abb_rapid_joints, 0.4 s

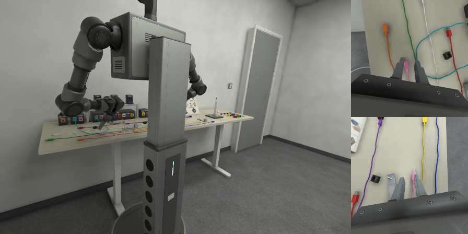R joints 10 56 -73 108 72 -99 82, 299 -522 64, 6 -62 -78, -100 -10 0, 25. L joints 27 17 -78 101 4 -109 128, 412 129 62, 37 41 -83, 84 -52 11, 27. Torso joints 901. Base. Camera -709 565 429, 67 -70 -23, -71 -70 6
T_ROB_R: MoveAbsJ [9.7,56.0,-73.2,108.4,71.8,-99.3,81.7], vmax, fine, tool0;
T_ROB_R: g_MoveTo 24.7;
T_ROB_L: MoveAbsJ [27.0,16.7,-77.9,100.6,3.9,-108.8,127.8], vmax, fine, tool0;
T_ROB_L: g_MoveTo 26.7;
Set_torso [901.4];
Set_base [0.0,0.0,0.0];

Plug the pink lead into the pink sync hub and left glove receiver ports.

T_ROB_R: MoveAbsJ [2.6,53.6,-62.1,105.2,73.1,-97.9,76.7], vmax, fine, tool0;
T_ROB_L: MoveAbsJ [27.0,14.5,-78.3,97.9,4.5,-108.2,129.0], vmax, fine, tool0;
Set_base [0.1,0.0,0.0];
